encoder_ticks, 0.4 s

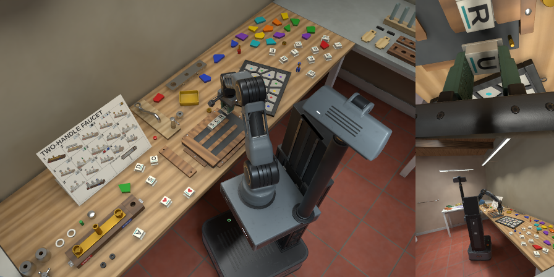R joints 102 35 99 1 46 -123, -42 -465 68, 1 0 -100, 34 -94 0, 33. Torso joints 516. Base. Camera 520 523 1419, -24 -52 -82, -90 43 -1
3214,2447,3176,2055,2569,649,33,516,0,0,2048

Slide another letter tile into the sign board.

3217,2462,3168,2055,2560,629,22,516,0,0,2048
